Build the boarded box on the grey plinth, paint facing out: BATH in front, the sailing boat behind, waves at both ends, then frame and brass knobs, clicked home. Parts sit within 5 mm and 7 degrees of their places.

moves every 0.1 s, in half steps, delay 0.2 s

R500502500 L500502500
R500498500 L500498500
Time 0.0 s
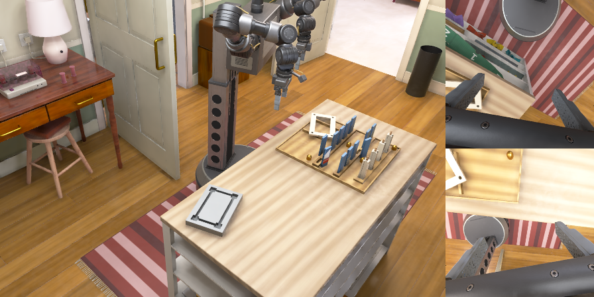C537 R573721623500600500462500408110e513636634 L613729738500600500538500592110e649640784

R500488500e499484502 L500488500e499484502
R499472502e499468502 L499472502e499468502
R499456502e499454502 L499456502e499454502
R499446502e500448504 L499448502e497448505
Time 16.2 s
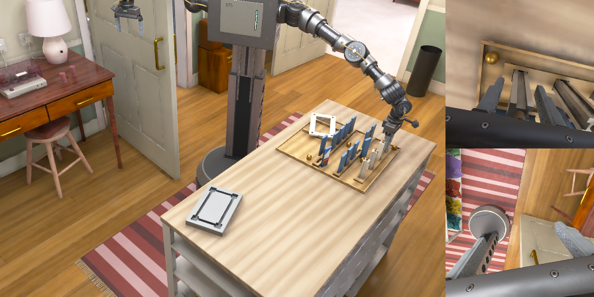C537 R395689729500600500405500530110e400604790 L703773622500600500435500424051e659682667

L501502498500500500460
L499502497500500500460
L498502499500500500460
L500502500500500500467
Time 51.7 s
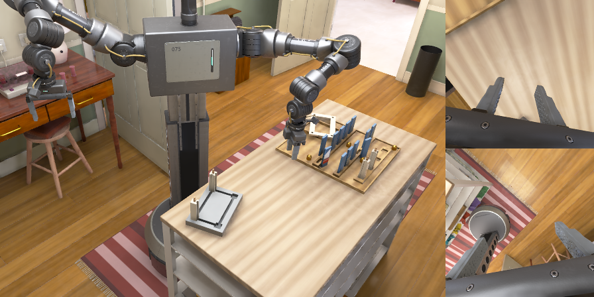C537 R366689536500600500402500479110e341605591 L583747567500600500521500402051e623651599

L618506530501470498500
L619506528500470500500
L616506529498470499500
L618506530499468497500
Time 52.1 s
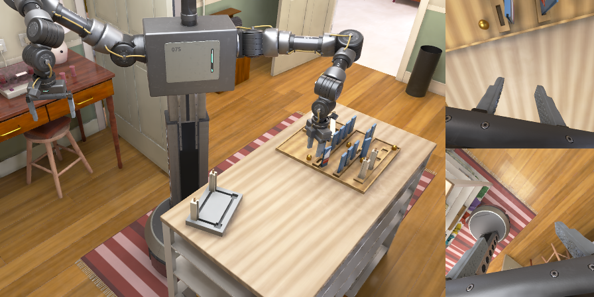C537 R366689536500600500402500479110e341605591 L607748573500600501542501409051e631653620

L618506530501468498500e508508554
L619506528501468498500e506504541
L619506528501470498500e503506529
L617506527501470498500e502508517
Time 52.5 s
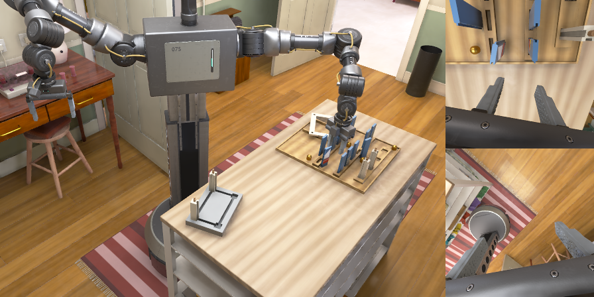C537 R366689536500600500402500479110e341605591 L630748579499600500561501421051e634657634

L619506528501470498500e499502502
L619504528499474497500e498500490
L618504525499480497500e499506477
L609504525499486497500
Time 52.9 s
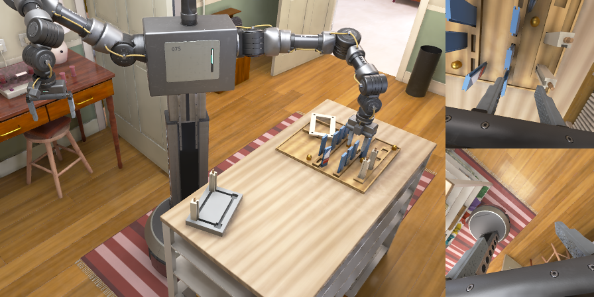C537 R366690536500600500402500479110e341605591 L651749584499600501574501433051e634658637

L585506519501492498500
L558504510
L530502502
hold
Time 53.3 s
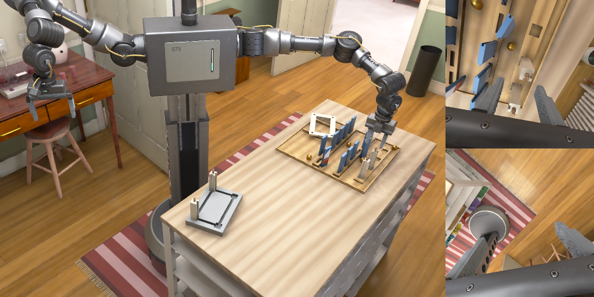C537 R366689536500600500402500479110e341605591 L672750590499600500581500442051e634659632

hold
hold
hold
L498522499
